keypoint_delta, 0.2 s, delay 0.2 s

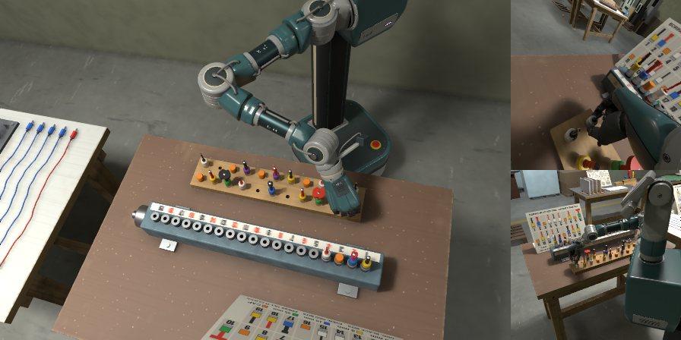R 127 1040 435, 16 99 6, 32 1 -95, 5, tips 15 31 124, 15 60 125, 6 44 71, -9 40 63, -21 39 57. Base. Camera 1874, -12 87 47, 99 13 0

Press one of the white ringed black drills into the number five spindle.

R498465500502500494499500504t503529489i505473488m500500495r500500495l500500497 B500500500
